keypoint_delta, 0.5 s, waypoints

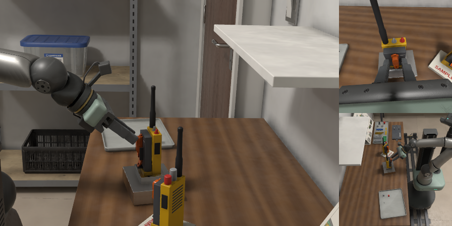R -76 385 999, 74 64 20, 26 -1 -96, 26. Base. Camera 527, 1 31 95, 100 -3 0

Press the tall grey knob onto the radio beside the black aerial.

R493499561458526517473526523 B500500500
